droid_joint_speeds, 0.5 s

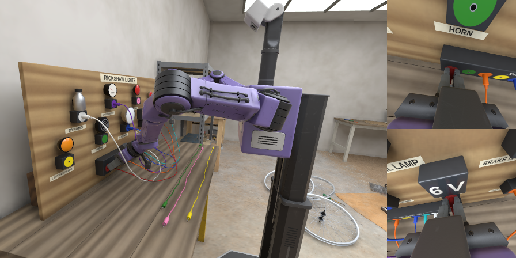R joints 124 39 44 105 38 51 -103, 653 -200 212, 77 -2 -64, -2 -100 0, 14. L joints 103 31 47 98 17 52 -88, 651 160 85, 77 -1 -64, -1 -100 0, 12. Torso joints 781. Base. Camera 191 827 435, 17 -96 -22, -98 -19 6

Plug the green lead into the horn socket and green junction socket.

[0.05, 0.03, -0.01, 0.08, -0.02, 0.04, 0.01, 0.80, 0.04, 0.03, -0.01, 0.09, -0.03, 0.05, 0.01, 0.72, 0.000, -0.001, 0.000, 0.000]
